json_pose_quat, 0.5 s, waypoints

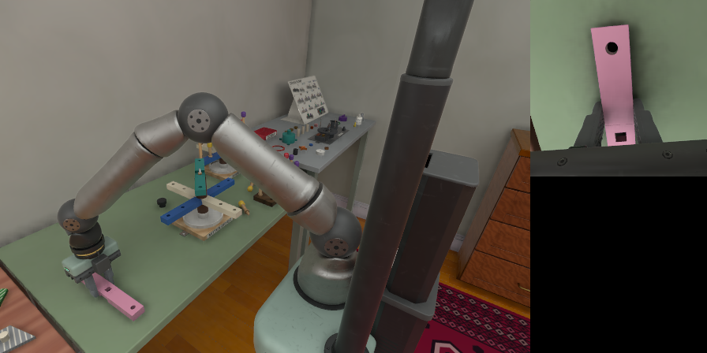R 522 315 14, -1 0 -100, 4 -100 0, 31. Base. Camera -98 526 618, 48 -75 -46, -83 -55 4
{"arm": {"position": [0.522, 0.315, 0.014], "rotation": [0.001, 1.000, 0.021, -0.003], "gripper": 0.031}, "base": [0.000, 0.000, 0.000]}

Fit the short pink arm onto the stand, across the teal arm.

{"arm": {"position": [0.522, 0.290, 0.087], "rotation": [0.001, 0.997, 0.079, -0.001], "gripper": 0.000}}
